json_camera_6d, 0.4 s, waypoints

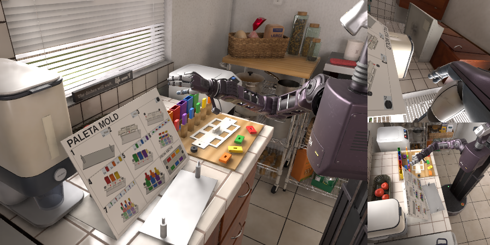R -30 -123 977, -97 4 26, -26 -28 -92, 81, tips 13 -11 103, 20 89 104, 5 90 105, -9 34 56, -18 32 50. Base. Camera 643, 3 -88 -48
{"arm": {"position": [-0.030, -0.123, 0.977], "rotation": [-0.040, 0.958, -0.283, -0.256, -0.283, -0.924], "gripper": 0.081, "thumb": [0.013, -0.011, 0.103], "index": [0.020, 0.089, 0.104], "middle": [0.005, 0.090, 0.105], "ring": [-0.009, 0.034, 0.056], "little": [-0.018, 0.032, 0.050]}, "base": [0.000, 0.000, 0.000]}

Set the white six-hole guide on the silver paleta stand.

{"arm": {"position": [0.022, -0.084, 1.115], "rotation": [-0.025, 0.745, -0.666, -0.725, -0.472, -0.501], "gripper": 0.081, "thumb": [0.013, -0.010, 0.103], "index": [0.020, 0.089, 0.104], "middle": [0.005, 0.090, 0.105], "ring": [-0.009, 0.034, 0.056], "little": [-0.018, 0.032, 0.051]}, "base": [0.000, 0.000, 0.000]}
